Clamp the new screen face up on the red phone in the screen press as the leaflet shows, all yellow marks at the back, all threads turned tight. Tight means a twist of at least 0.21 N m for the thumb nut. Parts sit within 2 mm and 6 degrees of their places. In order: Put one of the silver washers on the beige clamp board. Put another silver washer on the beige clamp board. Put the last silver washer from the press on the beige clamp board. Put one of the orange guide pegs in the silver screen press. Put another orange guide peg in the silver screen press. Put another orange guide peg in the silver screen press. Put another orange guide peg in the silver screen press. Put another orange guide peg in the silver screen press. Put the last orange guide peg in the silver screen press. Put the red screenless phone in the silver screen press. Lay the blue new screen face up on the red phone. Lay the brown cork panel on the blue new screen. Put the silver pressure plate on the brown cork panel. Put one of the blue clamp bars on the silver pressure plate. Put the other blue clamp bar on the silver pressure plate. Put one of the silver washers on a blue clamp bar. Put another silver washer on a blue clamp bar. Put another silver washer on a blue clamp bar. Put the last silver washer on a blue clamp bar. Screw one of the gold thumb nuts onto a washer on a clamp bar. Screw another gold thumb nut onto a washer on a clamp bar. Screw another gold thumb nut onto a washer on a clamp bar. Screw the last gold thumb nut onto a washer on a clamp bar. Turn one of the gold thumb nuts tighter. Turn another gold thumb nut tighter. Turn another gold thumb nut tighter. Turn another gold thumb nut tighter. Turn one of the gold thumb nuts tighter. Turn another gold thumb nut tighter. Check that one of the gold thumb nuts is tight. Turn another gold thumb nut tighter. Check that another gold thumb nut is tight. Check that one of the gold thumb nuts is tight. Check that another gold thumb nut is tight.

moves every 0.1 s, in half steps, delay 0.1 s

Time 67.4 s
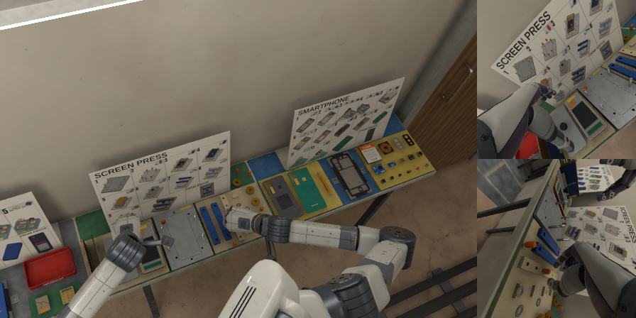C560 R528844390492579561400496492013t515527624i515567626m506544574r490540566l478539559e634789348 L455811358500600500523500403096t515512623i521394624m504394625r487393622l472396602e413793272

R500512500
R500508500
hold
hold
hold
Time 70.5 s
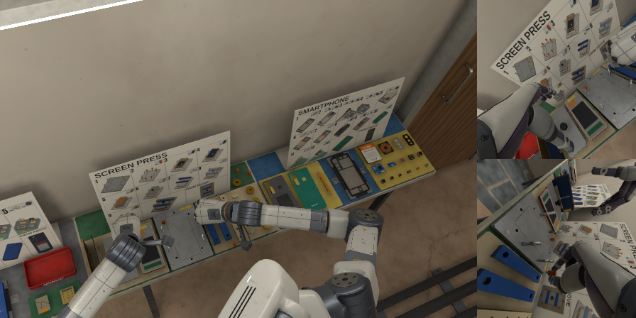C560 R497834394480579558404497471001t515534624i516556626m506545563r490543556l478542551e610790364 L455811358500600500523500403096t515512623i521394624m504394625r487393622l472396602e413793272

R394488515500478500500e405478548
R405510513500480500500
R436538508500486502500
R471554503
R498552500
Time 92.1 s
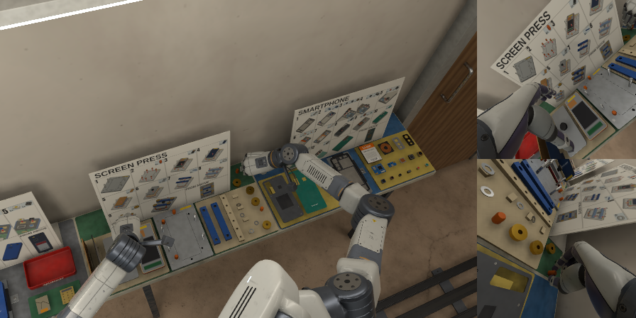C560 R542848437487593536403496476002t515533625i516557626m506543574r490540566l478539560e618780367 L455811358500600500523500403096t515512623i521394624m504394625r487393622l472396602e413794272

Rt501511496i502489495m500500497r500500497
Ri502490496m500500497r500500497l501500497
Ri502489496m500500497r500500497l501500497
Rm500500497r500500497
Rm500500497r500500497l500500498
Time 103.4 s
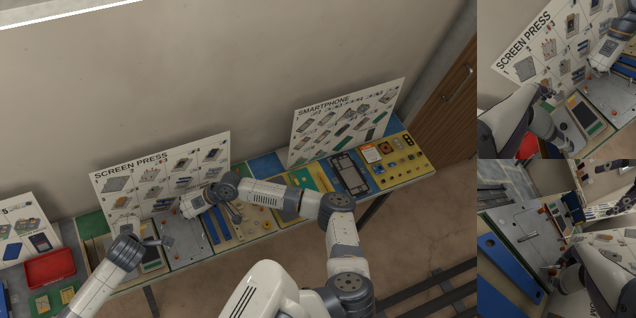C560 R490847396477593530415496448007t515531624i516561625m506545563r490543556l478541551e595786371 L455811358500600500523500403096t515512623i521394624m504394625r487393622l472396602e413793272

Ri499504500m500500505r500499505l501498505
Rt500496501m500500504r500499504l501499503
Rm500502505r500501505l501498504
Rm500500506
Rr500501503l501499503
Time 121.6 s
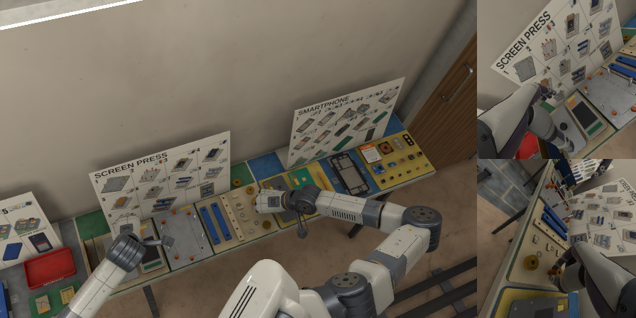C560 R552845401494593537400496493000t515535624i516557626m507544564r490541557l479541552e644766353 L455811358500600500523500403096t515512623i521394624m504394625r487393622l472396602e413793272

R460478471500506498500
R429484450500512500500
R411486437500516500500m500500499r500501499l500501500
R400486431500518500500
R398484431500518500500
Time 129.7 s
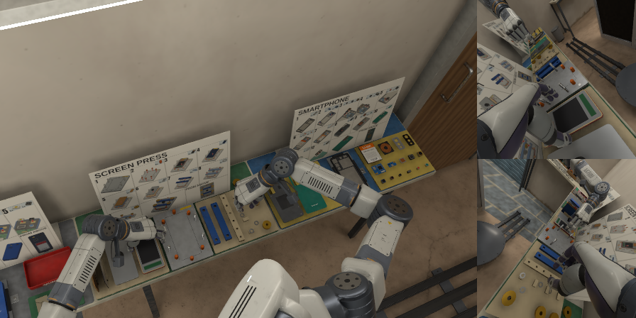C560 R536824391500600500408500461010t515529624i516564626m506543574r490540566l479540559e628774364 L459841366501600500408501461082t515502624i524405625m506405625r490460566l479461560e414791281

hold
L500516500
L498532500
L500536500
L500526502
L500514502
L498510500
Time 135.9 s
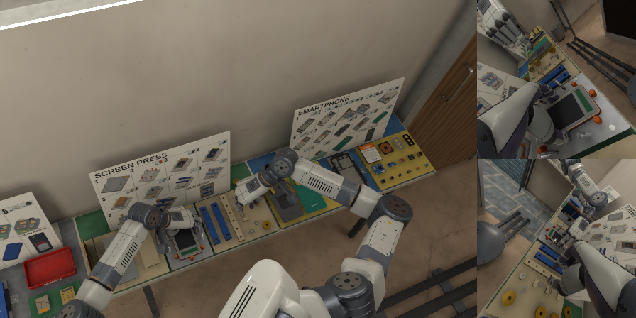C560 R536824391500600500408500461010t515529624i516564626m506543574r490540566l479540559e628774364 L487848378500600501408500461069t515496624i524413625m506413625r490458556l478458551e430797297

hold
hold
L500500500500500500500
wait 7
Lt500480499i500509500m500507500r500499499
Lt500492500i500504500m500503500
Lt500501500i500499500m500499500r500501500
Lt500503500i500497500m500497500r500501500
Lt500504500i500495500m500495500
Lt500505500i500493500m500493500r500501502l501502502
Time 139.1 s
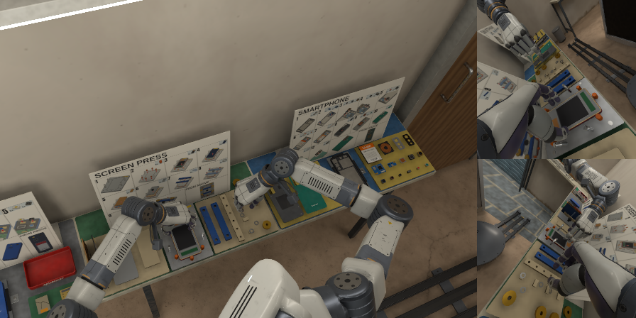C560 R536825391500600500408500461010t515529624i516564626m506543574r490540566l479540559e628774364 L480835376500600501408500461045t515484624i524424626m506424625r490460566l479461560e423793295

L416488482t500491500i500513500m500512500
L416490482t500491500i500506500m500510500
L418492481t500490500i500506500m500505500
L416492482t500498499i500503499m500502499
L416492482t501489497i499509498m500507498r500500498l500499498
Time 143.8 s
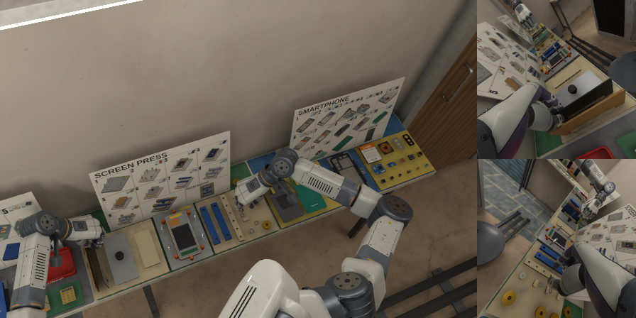C560 R536824391500600500408500461010t515529624i516564626m506543574r490540566l479540559e628774364 L420836363500600500408500461000t515462624i524448625m506448625r490460566l478461559e408783277

Lt501488496i498506498r500500497
Li498507498m499506497r500500497l501499497
Lr500500497
Lr500500497l500500498
Lr500500497l500500498
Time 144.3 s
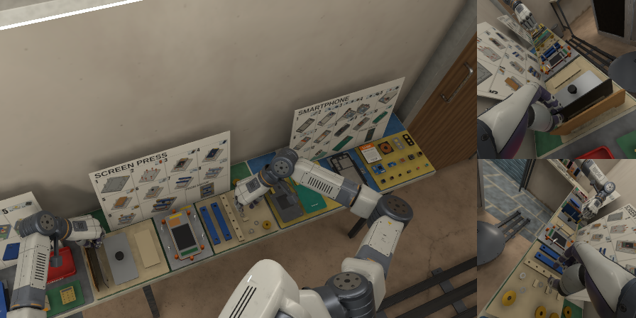C560 R536824391500600500408500461010t515529624i516564626m506543574r490540566l479540559e628774364 L420836363500600500408500461000t515461624i524448626m506448625r490460561l479460555e408783277

hold
Rt500496501i500506501m500500505 Lr500499497l500499498
Rt499483502i501518502m499505523
Rt500469501i504530501m498529544
Rt500467498i504532497m498552543 Lr500499499l500499498
Rt501475496i506522496m501549525
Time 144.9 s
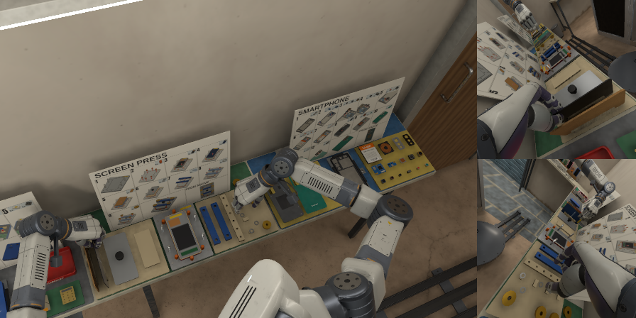C560 R536824391500600500408500461053t515506626i518590628m504558611r490540566l479540559e628774364 L420836363500600500408500461000t515461624i524448626m506448625r490459557l478459552e408783277

Ri505510497m502536506
Rt500494499m502517500 Lr499499499
hold
hold
R473494490497500508500t500508502i500499500m500495500 L500488500
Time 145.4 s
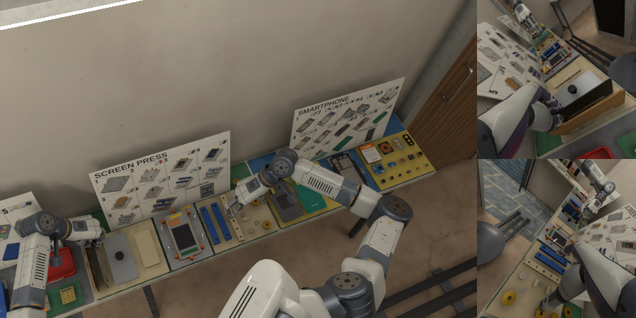C560 R536824391500600500408500461096t515487623i523601626m506606625r490540566l479540559e628774364 L420836363500600500408500461000t515461624i524448626m506448625r490458556l478458551e408783277

R446490481493500517500i500498500 L500474500
R420486471490500527500t500506501m500495500 L498466500
R408486467487500530500m500497500 L502466500500500498500
R400484464486500534500i501504498 L519470505506500487500
R402486464486500534500i501504498 L539474512510500475500
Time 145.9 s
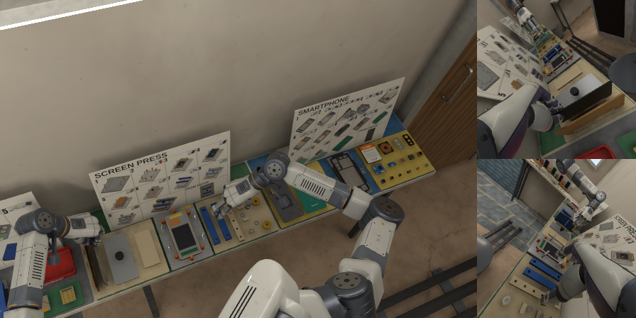C560 R520822385483598493410481462087t515495624i523595627m506599625r490540566l479540559e620781365 L421830363501600500408501461000t515461624i524448626m506448625r490458556l478458551e406781277

R402486464486500534500t500503500i501507498m500499500e452544498 L556476517516500462500
R402486464486500534500t500509501i500505499m500496500r500500499l500500499e448544496 L568474519517500456500
R400486464486500534500t500499500i500503498m500499500r500500501l500499500e442546493 L572472520520498453500
R400486464486500534500m500501500r500500501 L574472520520498451500
R400486464486500534500i500500499 L574474520520500451500
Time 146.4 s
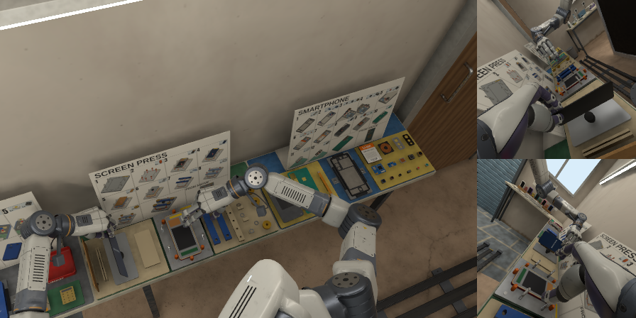C560 R495818376457588481419453465084t515499625i523598626m506597625r490540566l479539559e607792363 L436824368533593514414536463000t515461624i524449626m506448625r490458556l478458551e411789276

R402486466487502532500 L571476522520500453500
R418490471489502529500 L560478518517500460500e532536505
R435490477492502523500 L548482514513500468500e526528504
R456494483494500515500 L533488509509500479500
R471496489496500510500 L523494506506500485500
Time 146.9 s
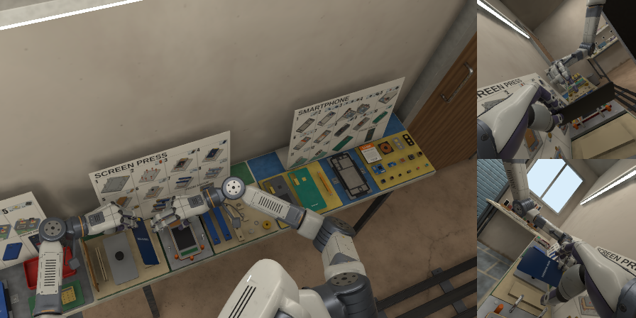C560 R475814368438574474432432471088t515495624i523599625m506598625r490540566l479539559e593802358 L452817373561575526431566471000t515461624i524449626m506448625r490458556l478458551e418797277

R485500494497500506500 L514496504
R490500496499500504500 L508498503503500494500
hold
hold
hold
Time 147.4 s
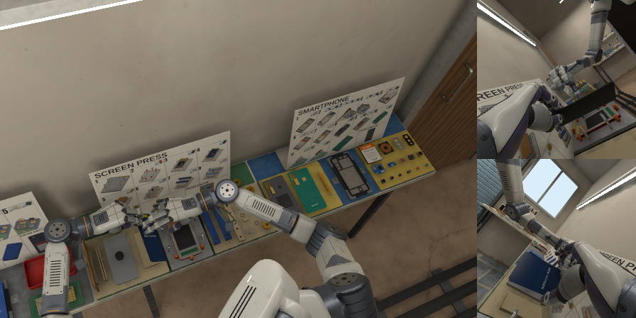C560 R471814367435571473435429472088t515495624i523599625m506598625r490540566l479539559e591804357 L455817374565570528435571473000t515461624i524449626m506448625r490458556l478458551e420799277

hold
Lt501488496m500505498r500499500
hold
hold
R496508497501498506500
R490518496500498512500
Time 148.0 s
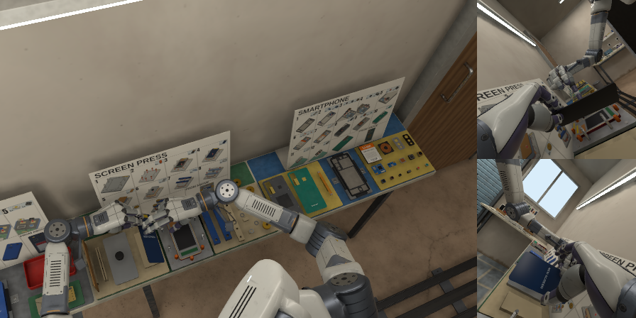C560 R471814367434570473436429472088t515495624i523599625m506598625r490540566l479539559e591804357 L455817374565571528435571473000t515461624i524449626m506448626r490457556l478458551e420799277

R486526496501498518500
R485526495501498518500
R483526493501498516500
R483524493502498512500
R483520493501500508500
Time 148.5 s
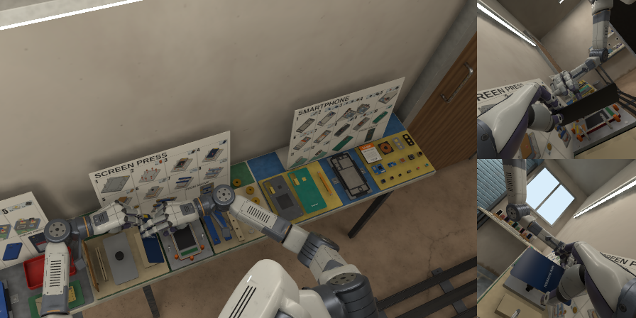C560 R467820366426561472446421470088t515495624i523599625m506598625r490540566l479539559e585810349 L455817374565571528435571473000t515461624i524449626m506448626r490457556l478458551e420799277

R485514495
R488510496
R492506497
R496504499
R498502500
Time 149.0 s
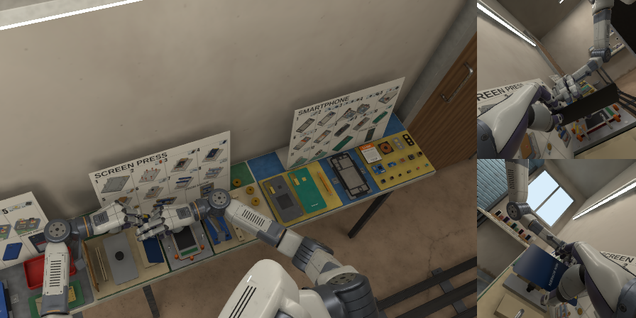C560 R465822365425560472448420470088t515495624i523599625m506598625r490540566l479539559e582812348 L455817374565571528435571473000t515461624i524449626m506448626r490457556l478458551e420799277

hold
hold
Rt500511500i500489500m500489500
Rt500504500i500498500m500498500r500500499
Rt500502500i500498500m500497500
Rt500503500i500496500m500495500
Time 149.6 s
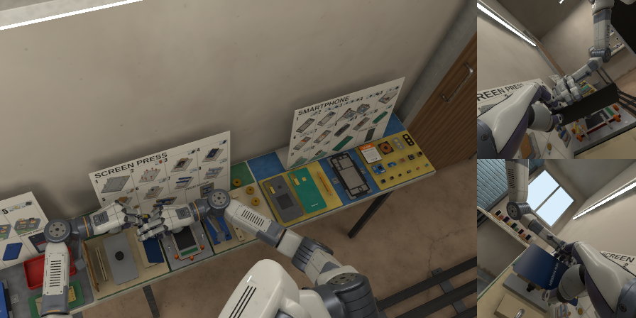C560 R465822365425560472448420470078t515501625i524594626m506594625r490540566l479539559e582812348 L455817374565571528435571473000t515461624i524449626m506448626r490457556l478458551e420799277

Rt500504500i500496500m500495500
Ri500497500m500495500
Rt500499500i500501500m500499500
Rt500504500i500498500m500497500r500500499l500501499
Rr500500497l501500497
Rt500505500l501500497
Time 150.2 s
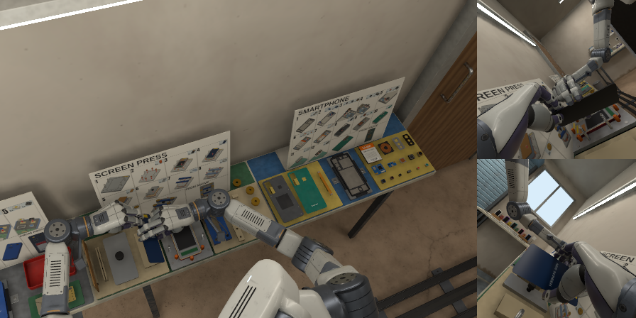C560 R465822365425560472448420470070t515504625i523589626m506589625r490540564l479539558e582812348 L455817374565571528435571473000t515461624i524449626m506448626r490457556l478458551e420799277

Rt500505500i500498500m500496500r500500497l500500497
Rt500504500i500497500m500496500r500500497 Lt503488496
Rt500504500i500497500m500496500l500501498
Ri500497500m500496499
Rt500499500i500501500m500500499r500500501l501500501
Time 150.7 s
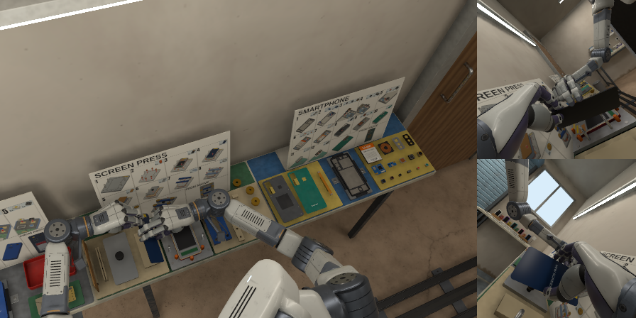C560 R465822365425560472448420470062t515509625i523586626m506586625r490540560l479540554e582812348 L455817374565571528435571473000t515461624i524449626m506448626r490457556l478458551e420799277

Rt500493500i500507500m500506500r500500503l500500503
Rt500489500i500510500m500510500r500500504l500500503
Rt500490500i500508500r500501503l500500503
Rr500500502
Rr500500502
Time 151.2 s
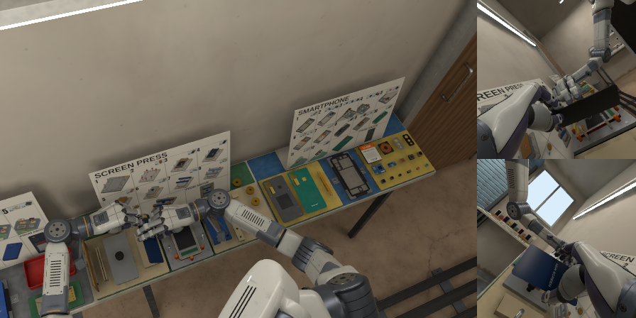C560 R465822365425560472447420470084t515497625i524596626m506596625r490540566l479540559e582812348 L455817374565571528435571473000t515461624i524449626m506448626r490457556l478458551e420799277

Rl500500501
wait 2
R500500500500500502500
R500502500501500504500
R500504500501502506500
R498504498501502506500
R498502498501502506500
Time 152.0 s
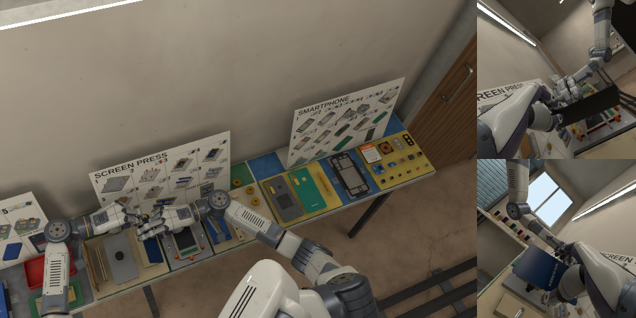C560 R465823365423557473450419470084t515497625i524596626m506596625r490540566l479540559e582813346 L455817374565571528435571473000t515461624i524449626m506448626r490457556l478458551e420799278

R498502500501500506500e498502498
R498502500499500506500 Lm499507496
R498504500499502506500
R498502500501502506500
R500504500501502506500
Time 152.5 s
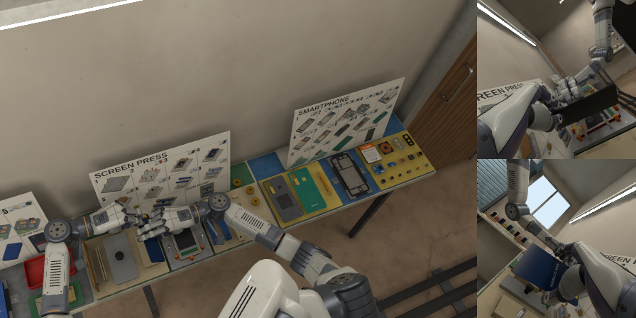C560 R464823365420553474454416471084t515497625i524596626m506596625r490540566l479540559e581814345 L455817374565571528435571473000t515461624i524449626m506448625r490457556l478458551e420799278

hold
R500502500500500502500
hold
hold
hold
hold
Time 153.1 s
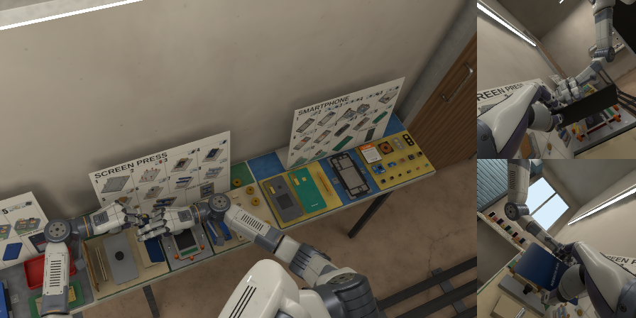C560 R464824365418552474455415471084t515497625i524596626m506596625r490540566l479540559e580814344 L455817374565571528435571473000t515461624i524449626m506448625r490457556l478458551e420799278

R500500500500498500500
R502500500500496500500
R502500502500496500500
R500500502
R500500500500498500500
Lm500506497
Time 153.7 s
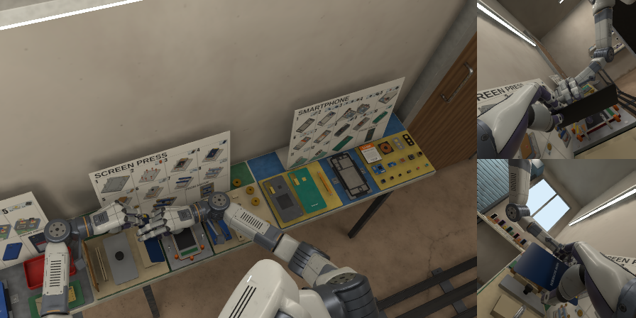C560 R464824365419552472456415470084t515497625i524596626m506596625r490540566l479540559e579814345 L455817374565571528435571473000t515461624i524449626m506448625r490457556l478458551e420799277

hold
hold
Rt500505500i500495500m500495500
Rt500509500i500491500
Rt500503500i500497500m500495501
Rt500503499i500497499m500495500
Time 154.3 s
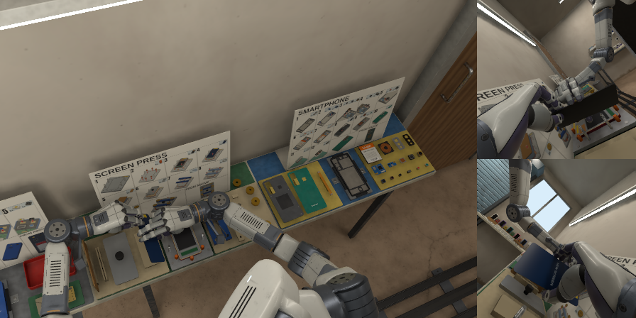C560 R464824365419552472456415469073t515503625i524590626m506591625r490540566l479540559e579814345 L455817374565571528435571473000t515461624i524449626m506448625r490457556l478458551e420799278

Rt500502500i500499500m500499500r500500499
Rt500505500i500498500m500498499r500500497l500500498
Rm500499500
Rt500506500i500496500m500496500r500500497l501500497
Rr500500497
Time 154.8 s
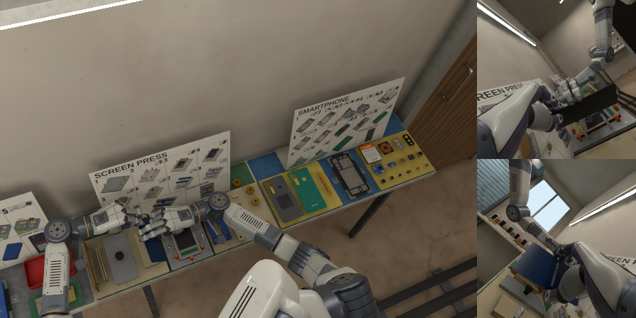C560 R464824365419552472456415469071t515504624i524590625m506590625r490540563l479540557e579814345 L455817374565570528435571473000t515461624i524449626m506448625r490457556l478458551e420799277

Rm500495500l501501498
Rr499501498l500500498
Rr499501498l500501498
Rt500503500i500499500m500498500r500500499l500500499
Rt500501500i500501500m500501500r501499501l500500501
Rt500498500i500502500m500502500
Rt500496500i500504500m500504500r500500501
Rt500493500i500507500m500507500r500500502l500500501
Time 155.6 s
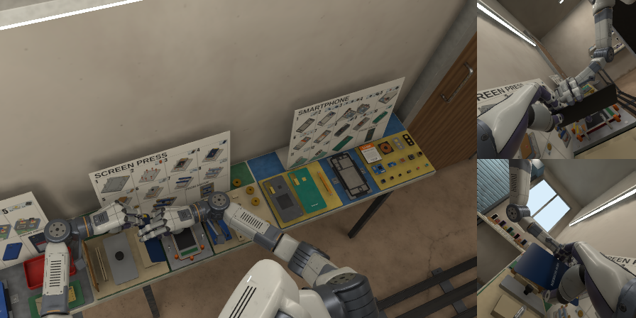C560 R464824365419552472456415469073t515503624i524591625m506591625r491540561l479540555e579814345 L455817374565570528435571473000t515461624i524449626m506448625r490457556l478458551e420799277

Ri500505500m500505500l500500502
Rt500497500r500500502
Rr499500502l500500502
Rt500501500r499500502
Rr500500502l500500501
Rr500500502
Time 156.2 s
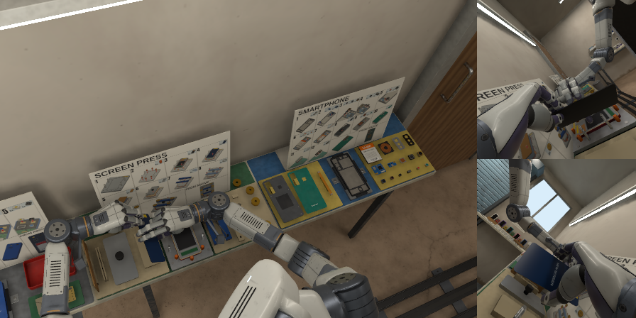C560 R464824365419552472456415469084t515497624i524596625m506596625r490540565l478540558e579814345 L455817374565571528435571473000t515461624i524449626m506448625r490457556l478458551e420799278

Rl500499501
Lt501488495m500505497
hold
R500498500500500498500l501500501
R500498502501500496500
R500498502501500494500
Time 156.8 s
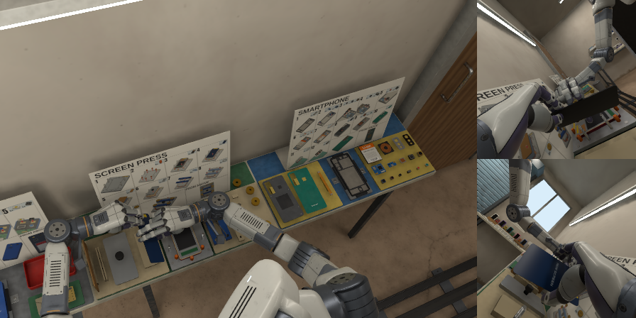C560 R464823365420552472456416469084t515497624i524596625m506596625r490540566l479539560e580813345 L455817374565571528435571473000t515461624i524449626m506447625r490457556l478458551e420799278

R500500500501500494500
hold
R500498500500502498500
hold
R502500500500500498500
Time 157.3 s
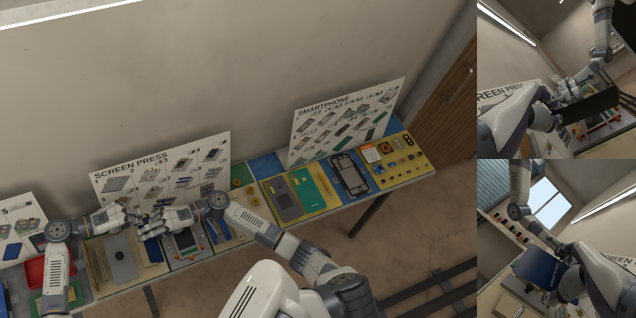C560 R464823365421555473453417469084t515497624i524596625m506596625r490540566l479539560e581813346 L455817374565571528435571473000t515461624i524449626m507447625r490457556l478458551e420799278

hold
hold
hold
R498500500502500502500
R498502500504502503500
R498502500504502503500
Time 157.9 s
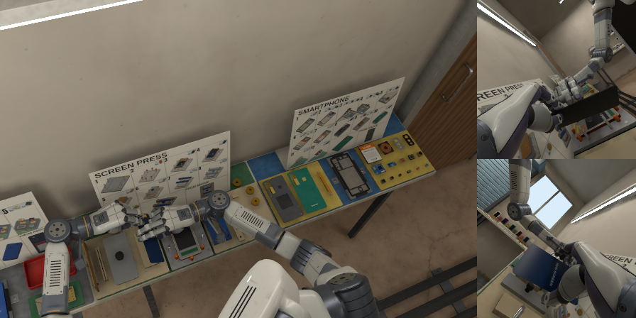C560 R464823365421555473453418468084t515497624i524596625m506596625r490540566l479539560e581813346 L455817374565571528435571473000t515461624i524449626m507447625r490457556l478458551e420799277

R500502500504502503500
hold
hold
hold
Lt503488496i498507497
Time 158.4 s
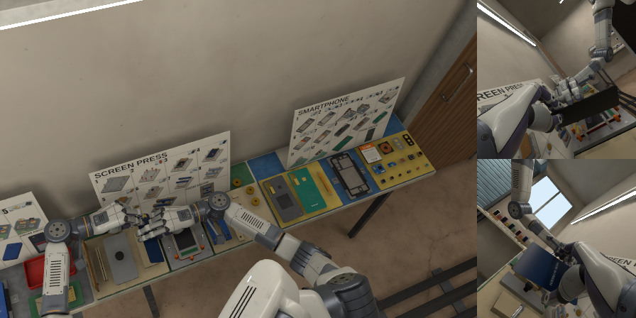C560 R464824365420555475454418467084t515497624i524596625m506596625r490540566l479539560e581813345 L455817374565571528435571473000t515461624i524449626m507447625r490457556l478458551e420799278

hold
hold
Rt500506500i500495500m500495500
hold
Rt500506500i500495500m500495500
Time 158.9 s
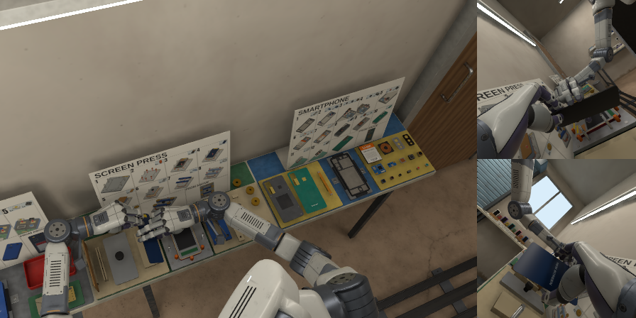C560 R464824365420555475454418467076t515502624i524592625m506592625r490540566l479539560e581813345 L455817374565571528435571473000t515461624i523449625m507448625r490457556l478458551e420799278

Rt500504500i500495500m500495500
Rt500504500i500498500m500498499r500500499l500500499
Rt500507501i500498501m500498500r500500497l500500497
hold
Rt500507500i500496500m500497500r500500497l500500497
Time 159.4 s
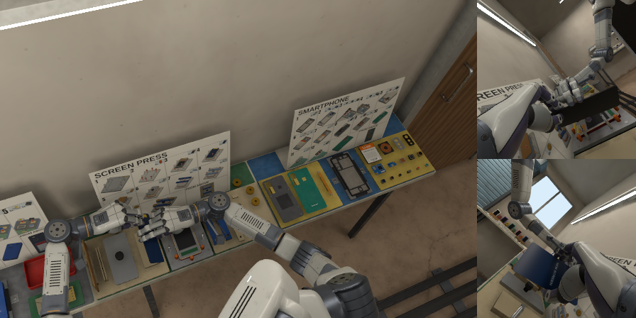C560 R464824365420555475454418467071t515505625i524591626m506591625r490540564l479539557e581813345 L455817374565570528435571473000t515461624i523449625m507448625r490457556l478458551e420799277

Rm500496500r500500497
Rl501501498
Rr500501498l500501498
Lt502491497i499504498m499504498
Lt501497499i500501499m500501499
Rt501507500r500501499 Lt500501500i500499500m500499500
Lt500503500i500497500m500497500
Lt500505500i500495500m500495500
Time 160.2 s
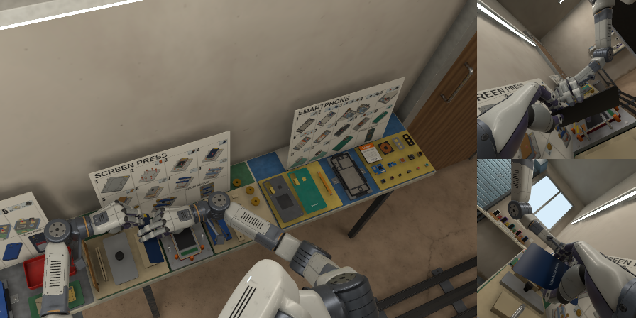C560 R464824365420555475454418467071t515505624i524590625m506590625r490541560l478540554e581813345 L455817374565571528435571473000t515462624i523448625m506446625r490457556l478458551e420799277

Lt500509500i500490500m500491500r500502503l500502504
Lt500505500m500493500r500503504l500501503
Lr500500505l501502505
Lm500499500r500501503l501501503
Lt500499501r500500502
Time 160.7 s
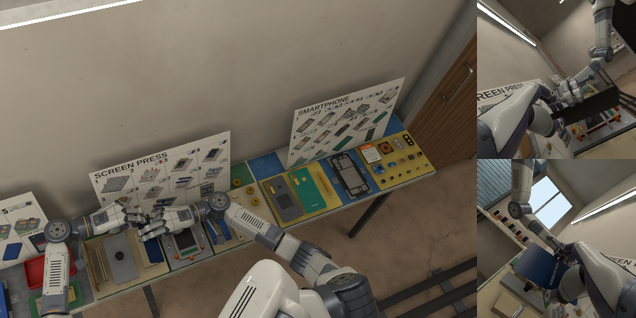C560 R464824365420555475454418467071t515505624i524590625m506590625r490541560l478540554e581813345 L455817374565570528435571473017t515469624i523438625m506437625r490459561l478460555e420799278

Lr500500502l500500502
Lr500500502
Lr500500502l500500502
Lr500500502
L492492497r500500502l501500502
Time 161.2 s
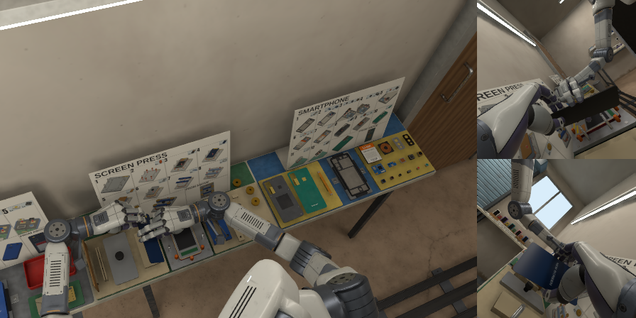C560 R464824365420555475454418467071t515505624i524590625m506590625r490541560l478540554e581813345 L455817374565570528435571473016t515468625i523437625m506437625r490459564l478461558e420799278

L479478491
L464462484r500501501
L455450481
R504504503503502494500 L445450477
R515510508505502481500 L435460473
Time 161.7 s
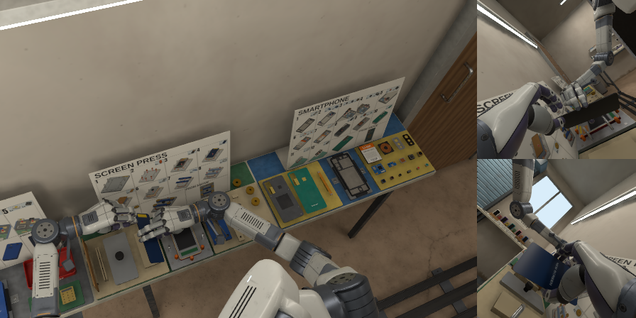C560 R464824365421556476453418467071t515505624i524590625m506590625r490541560l478540554e581813346 L446808370565571528435571473016t515468625i523437625m506437625r490460566l479461560e415795275

R528516517510504465500 L433486473494500509500e470468483
R535520520512502453500 L439514478488500524500e469462489
R537524520512504449500 L444542485483500542500e470458495
R537524522513504447500 L439558486477500555500
R537524522515504448500 L433566485474500561500
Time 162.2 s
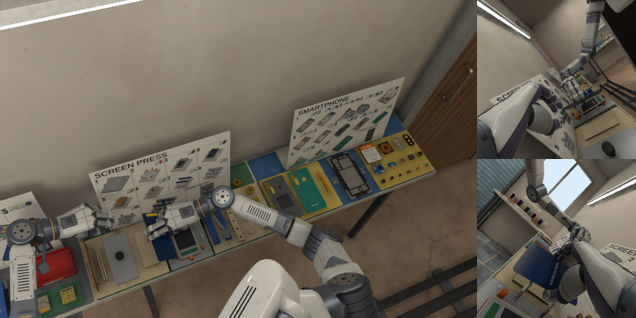C560 R473830370445582484427443462070t515505624i524590625m506590625r490541560l478540554e590803358 L431813365547586520421551466016t515468625i523437625m506437625r490460566l479461560e409786272

R537526522515504446500 L430568483472500562500
R537528522513504445500e499438555 L438562484477500557500
R537528522513504445500e490442549 L449550488480500547500
R533526522512504451500e481452540 L465534490486500534500
R528524517511502459500 L479522495493500521500
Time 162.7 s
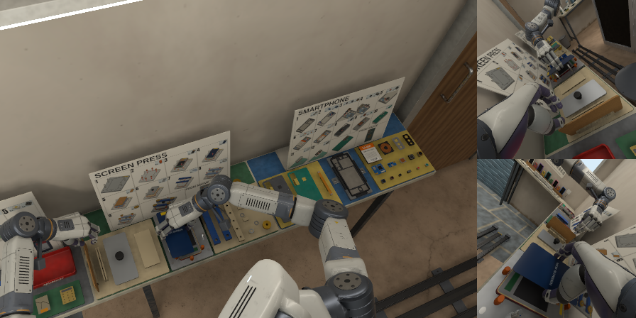C560 R483838376485599496409485461070t515505624i524590625m506590625r490541560l478540554e590789370 L416827360507600502408507460016t515468625i523437625m506437625r490460566l479461560e405780274

R518522511507502471500 L488514496496500514500
R509522506 L494508499497500508500
R504520501 L496502499
R502514500
R500508500
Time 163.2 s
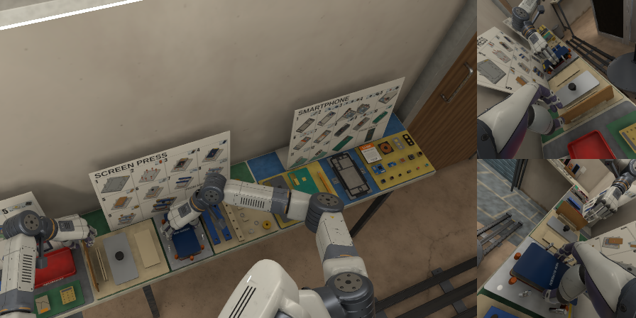C560 R486842377498600499408498461070t515505624i524590625m506590625r490541560l478540554e587788371 L414829360500600500408500460016t515468625i523437625m506437625r490460566l479461560e405780275

hold
hold
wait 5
R502500500t499507500
R502502500
R504506501
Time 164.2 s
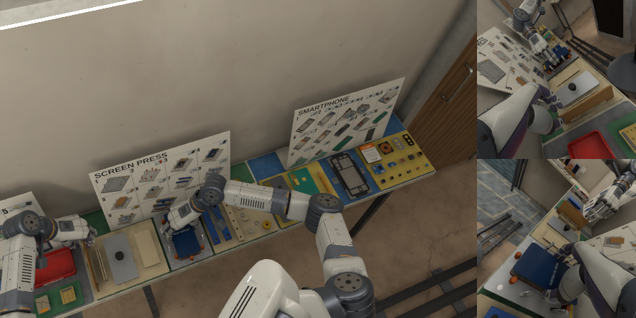C560 R486843377498600499408498461070t515505624i524590625m506590625r490541560l478540554e587788371 L414829360500600500408500460016t515468625i523437625m506437625r490460566l479461560e405780275

R502508502
R502510502
R500512500
R500512500
R500512500
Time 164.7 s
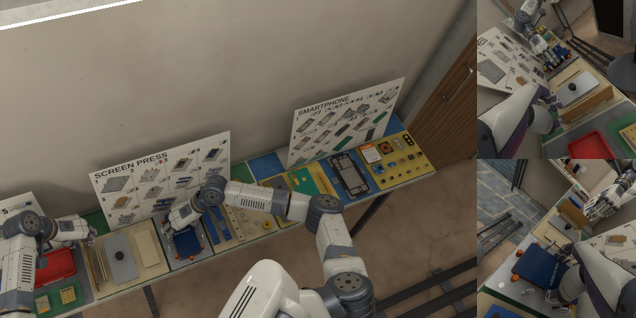C560 R487845378498600499408498461070t514505624i524590625m506590625r490541560l478540554e587789370 L414829360500600500408500460016t515468625i523437625m506437625r490460566l479461560e405780275

R500510500
R500512500t501507500i499496500
R500510500
hold
hold
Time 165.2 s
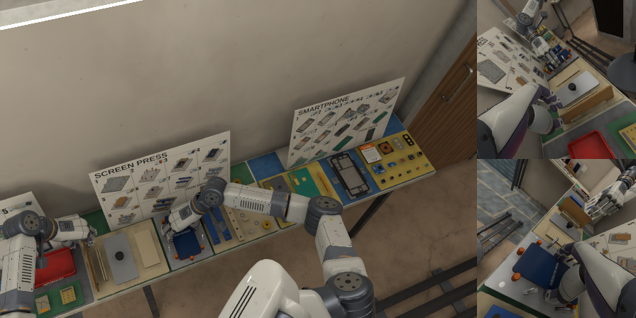C560 R486848378498600499408497461070t515505624i523590625m506590625r490541560l478540554e587790370 L414829360500600500408500460016t515468625i523437625m506437625r490460566l479461560e405780275

Rt501505501i500497501m500497500
Rt500502500i500499500m500499500
Rt500499500i500501500m500501500
Rt500497500i500503500m500503500
Rt500495500i500505500m500505500
R500502500t500492500i500505500m500506500r500500502l500500502
Rt501492500i500503500m500503500r500499505
hold
